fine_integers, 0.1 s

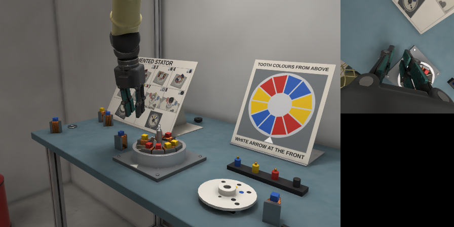R 669 -89 130, 20 11 -97, 47 -88 -1, 24. Base. Camera 92 -854 368, 67 70 -26, 72 -69 0
66888,-8860,13037,-29698,-7390,-3435,2375,0,0,0

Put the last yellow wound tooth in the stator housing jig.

68302,-2497,13642,-27717,-11406,-4028,2376,-6,2,-4
